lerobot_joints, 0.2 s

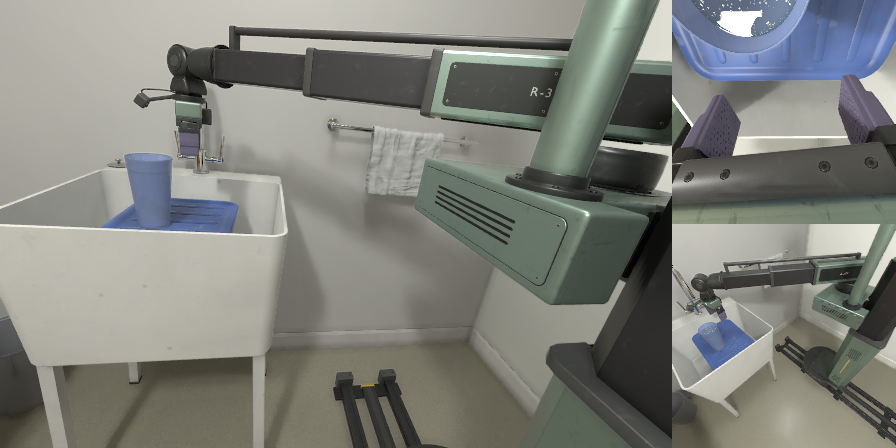R joints -55 197 198 0 -90 -44, 500 654 444, 0 0 -100, 99 17 0, 94. Torso joints 707. Base. Camera -311 470 563, 91 -23 -34, -20 -97 13
{"j1.pos": -55.4, "j2.pos": 196.7, "j3.pos": 197.7, "j4.pos": 0.1, "j5.pos": -90.1, "j6.pos": -44.5, "grip.pos": 100, "t1.pos": 706.6, "forward.pos": 0.0, "left.pos": 0.0, "turn_left.pos": 0.0}

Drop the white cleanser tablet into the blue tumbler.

{"j1.pos": -53.4, "j2.pos": 187.5, "j3.pos": 188.5, "j4.pos": 0.0, "j5.pos": -90.3, "j6.pos": -46.5, "grip.pos": 100, "t1.pos": 706.6, "forward.pos": -0.1, "left.pos": 0.0, "turn_left.pos": 0.0}
